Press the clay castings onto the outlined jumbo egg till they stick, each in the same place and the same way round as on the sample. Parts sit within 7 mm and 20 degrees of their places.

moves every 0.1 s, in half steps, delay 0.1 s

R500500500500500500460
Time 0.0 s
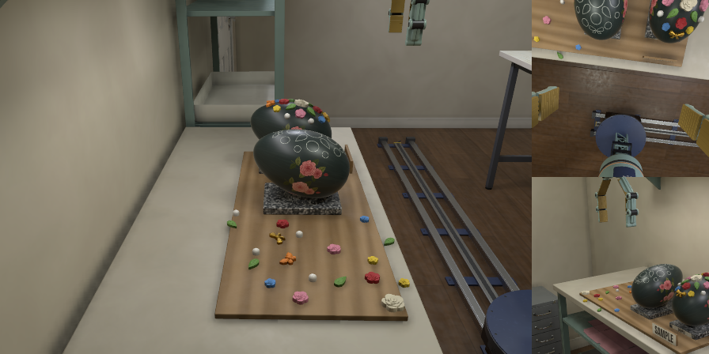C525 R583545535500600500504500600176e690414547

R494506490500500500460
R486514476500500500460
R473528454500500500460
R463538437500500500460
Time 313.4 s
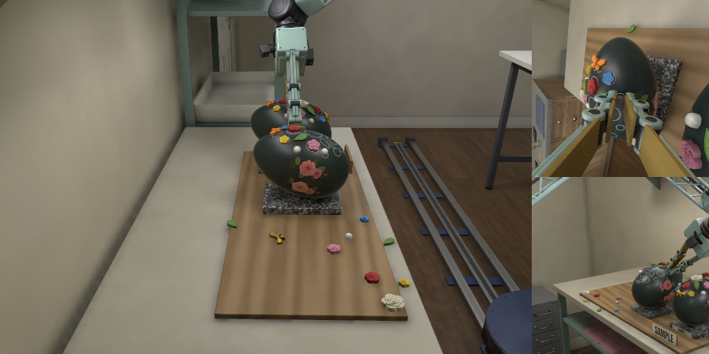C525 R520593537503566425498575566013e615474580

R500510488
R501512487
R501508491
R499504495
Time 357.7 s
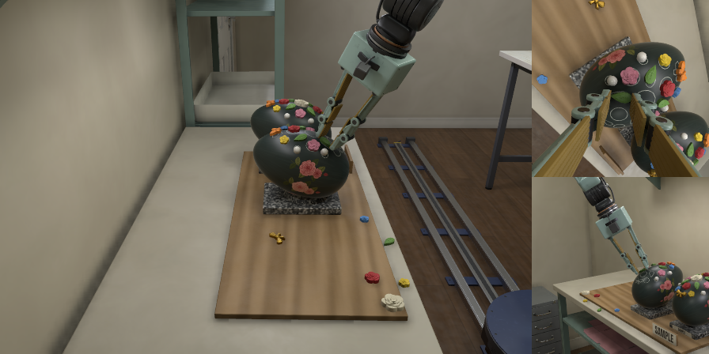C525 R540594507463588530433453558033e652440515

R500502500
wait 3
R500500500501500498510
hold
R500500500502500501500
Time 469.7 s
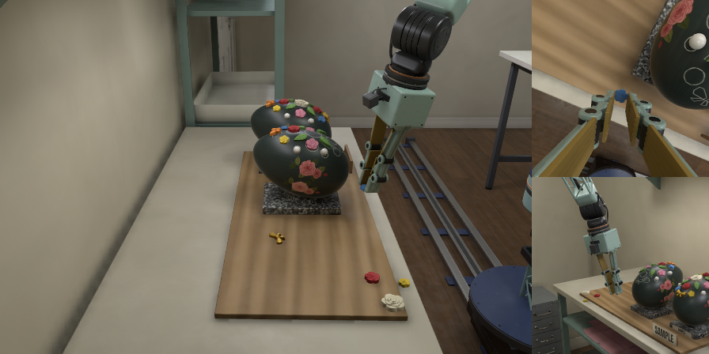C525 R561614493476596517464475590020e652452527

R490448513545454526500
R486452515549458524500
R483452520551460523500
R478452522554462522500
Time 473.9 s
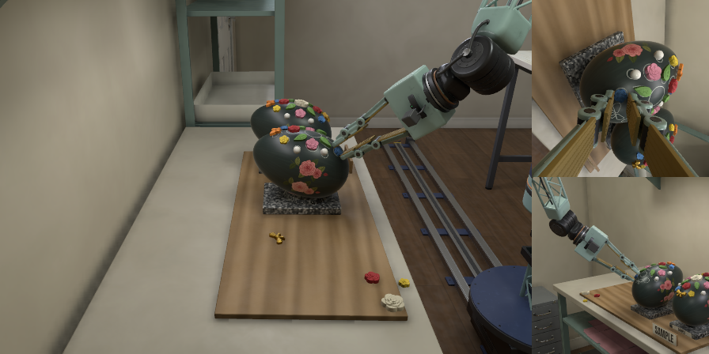C525 R548600505437564545444423531022e658455516

R503496499
R503498499
hold
hold
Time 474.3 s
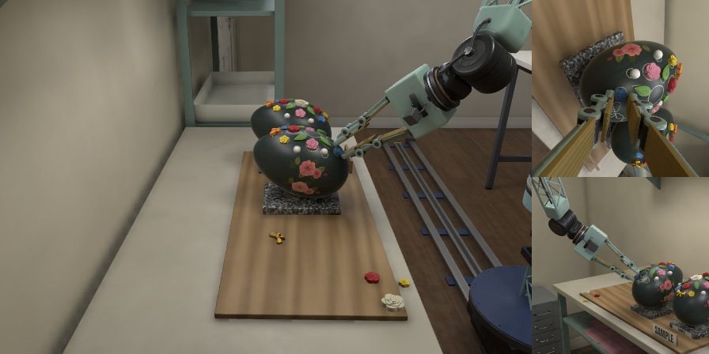C525 R549600505437564545444423531022e658455516

hold
hold
hold
R501498498
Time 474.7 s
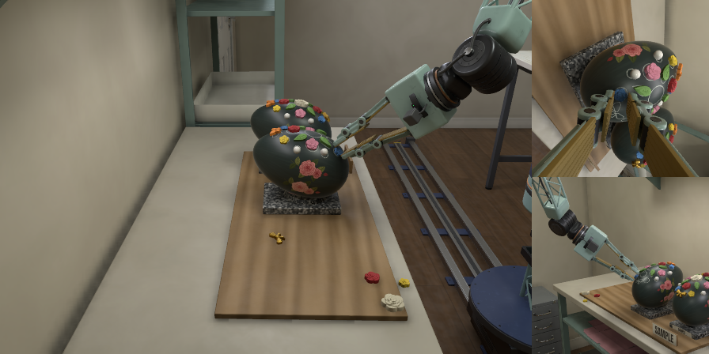C525 R549600505437564545444423531022e658455516

hold
hold
hold
R499502502
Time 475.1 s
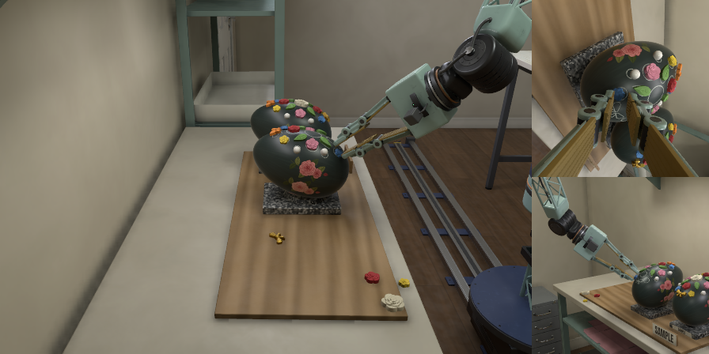C525 R549600505437564545444423531022e659454516

hold
hold
R496502502
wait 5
R499502502
hold
R500502500
R500502500500502500504
hold
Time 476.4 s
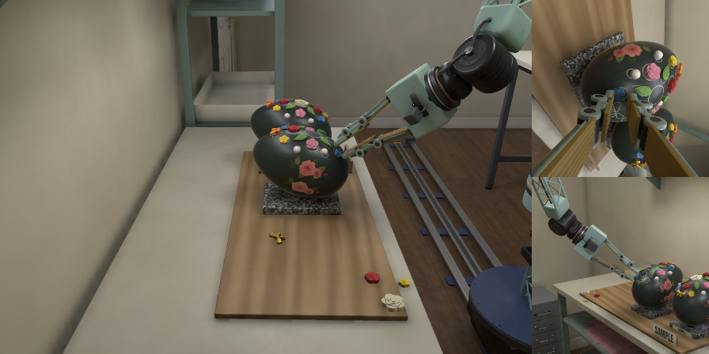C525 R549600505438564545444423531022e659454516

hold
hold
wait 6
R500502500
hold
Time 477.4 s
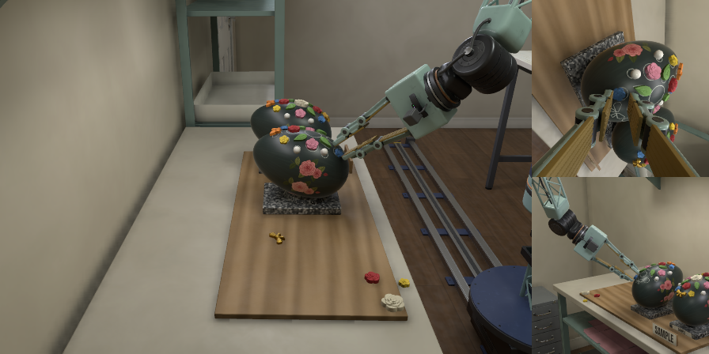C525 R549600505438564545444423531026e658455516

R500502500
hold
R501502498
hold
R500500500
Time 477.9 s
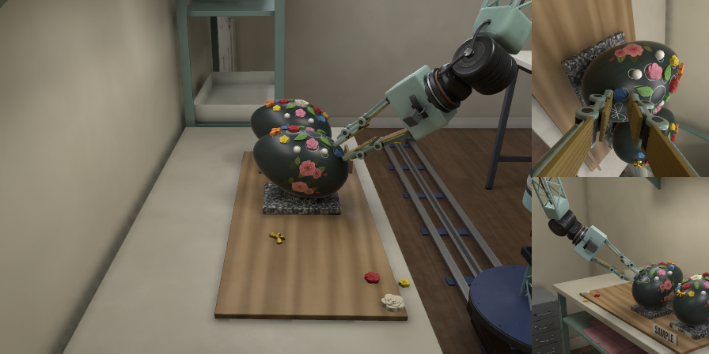C525 R549601505438564545444423531026e658455515

hold
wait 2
R512488491
R525476480498500499500
R540472456489506498500
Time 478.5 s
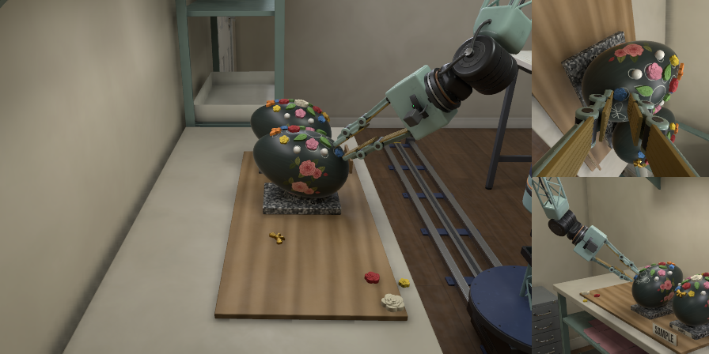C525 R551599503438564545444423532026e661453515

R541484434479516497500
R539502409465528496500
R535520396455536494500
R528532396449542491500
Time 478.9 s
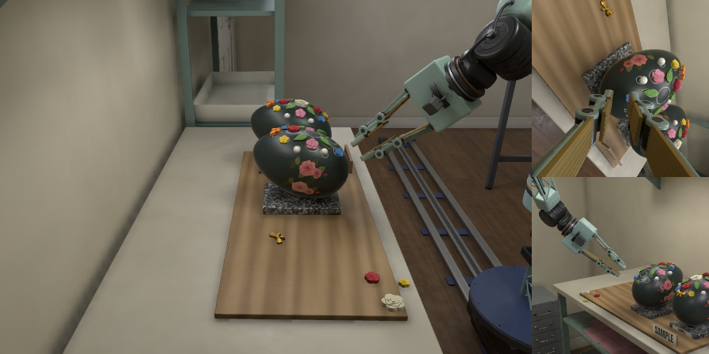C525 R559597488445573540449432553026e666452511

R524534403450546490500
R519534412451548488500
R515538414453550484500
R513540417454552483500
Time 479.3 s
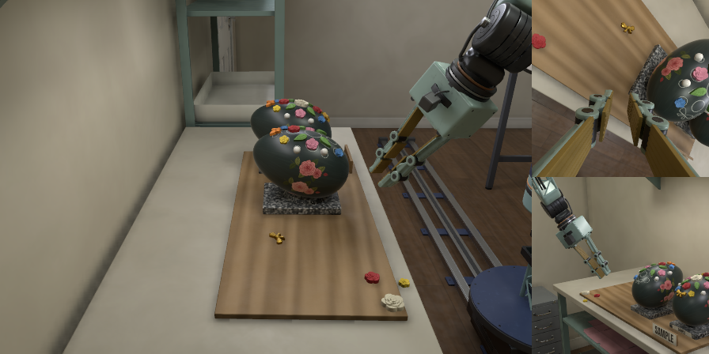C525 R564604467462588529471459586026e662458508

R514544416455554481500
R515548414458556480500
R514554413464554479500
R512564416469550477500
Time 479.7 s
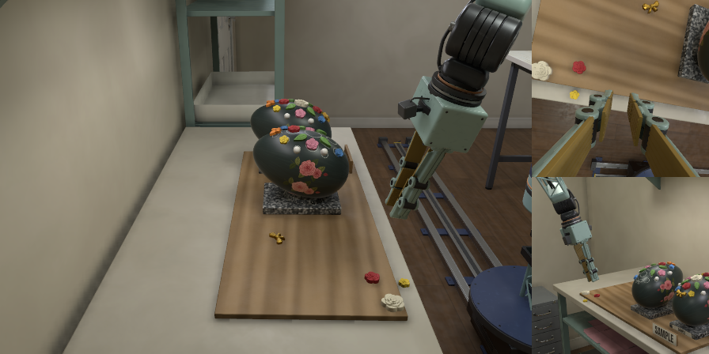C525 R568613449482597515508487599026e653469504

R512568424474544478500
R508566442480534483500
R505560464485524489500
R503548483490512494500
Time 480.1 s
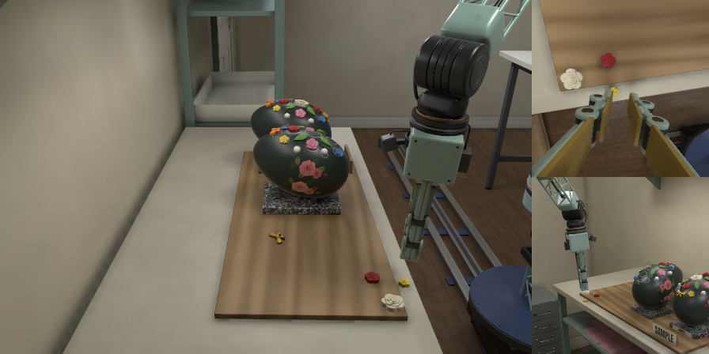C525 R570628434499600503537498593026e645482499

R500534496
R500518500
hold
hold
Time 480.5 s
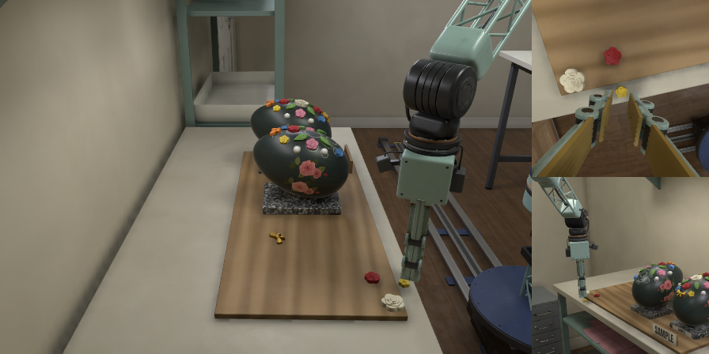C525 R570633433500600501538499592026e644484499

hold
R500512500
R500524500
R500528500
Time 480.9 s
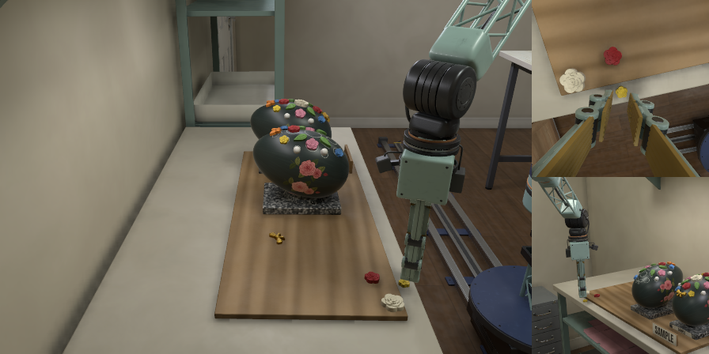C525 R570634433500600500538500592026e643485499

R500522500
R500514500
R500512500
hold
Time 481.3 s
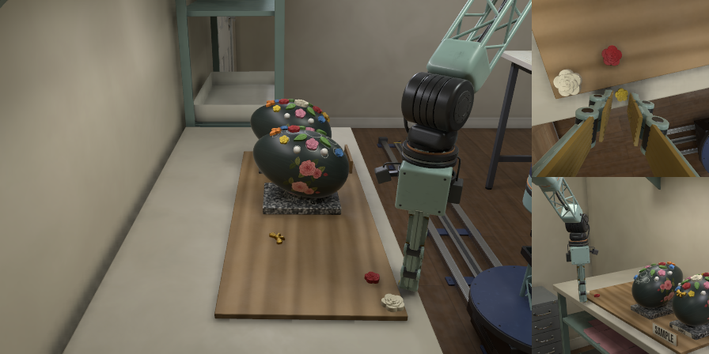C525 R570639433500600500538500592026e642487498

R500502500500500500491
hold
hold
R500500500500500500494
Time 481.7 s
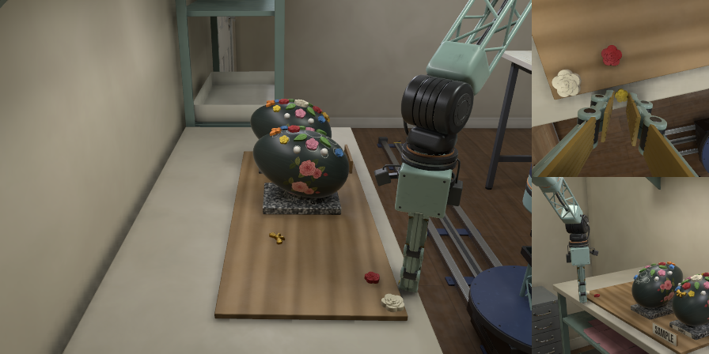C525 R570639433500600500538500592020e642487498

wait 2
R500496500
R500480500
R500458500
R500432504
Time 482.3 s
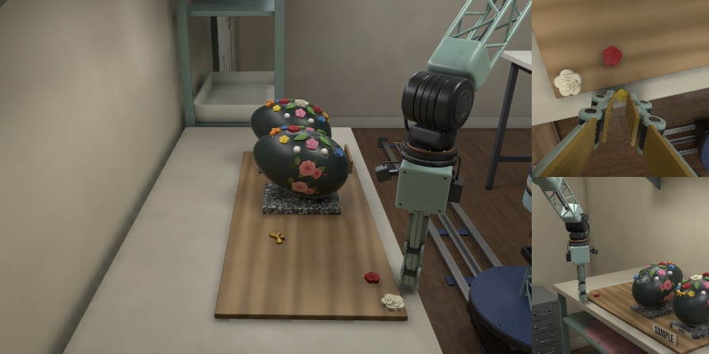C525 R570635433500600500538500592020e643485499

R499412509
R501396522
R501394533
R502396545
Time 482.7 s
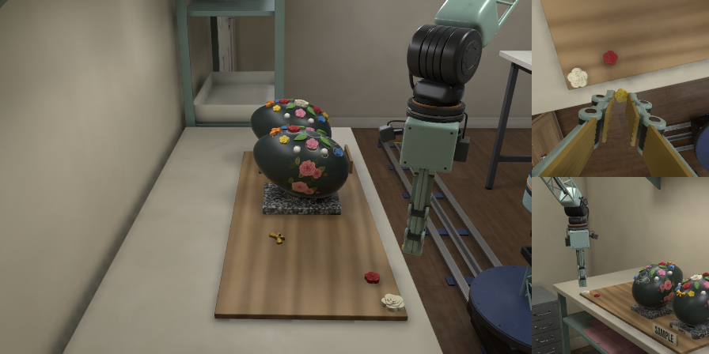C525 R570614437499600499538501592020e649471506

R501402554501502498500
R501408561499504502500
R503412571496506507500
R502416580493508512500
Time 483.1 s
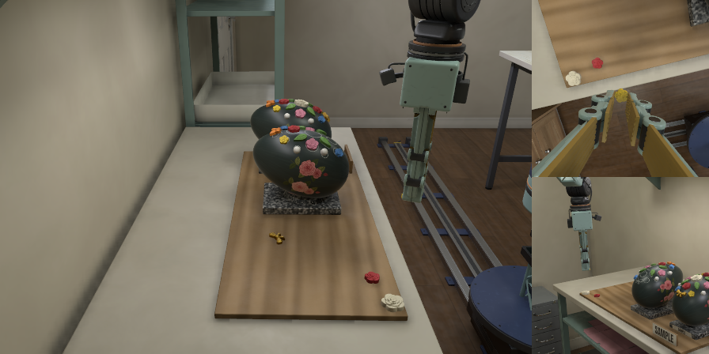C525 R570593450496600497541505591020e656455519

R502422584491512516500
R501432593487514518500
R501442598483516520500
R499452606482518522500
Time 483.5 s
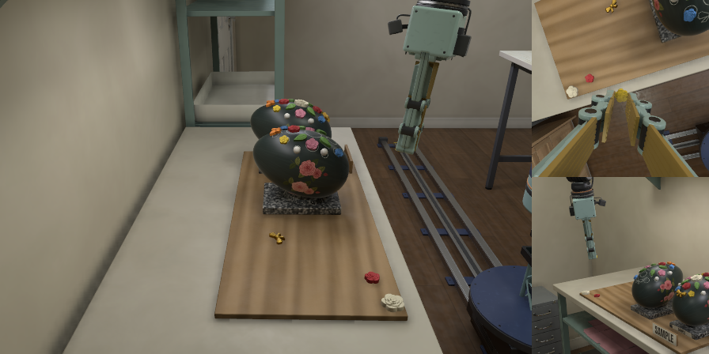C525 R571579470481597486548521585020e670434539

R498462607482518522500
R494474610480518523500
R493486607479516520500
R494496582485512514500
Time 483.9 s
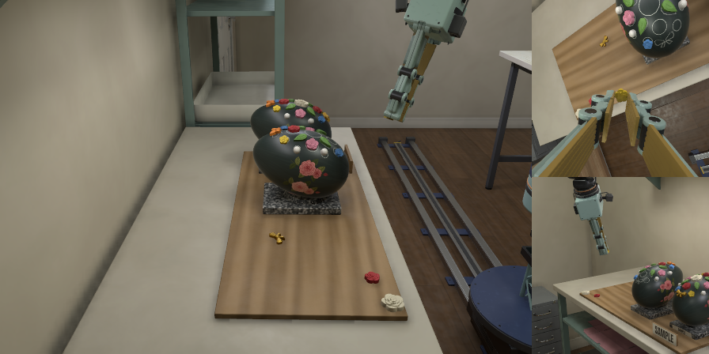C525 R570573494462589474552544573020e682422558

R493502552492508509500
R495506536494506506500
R495508532494506506500
R494504526495504504500
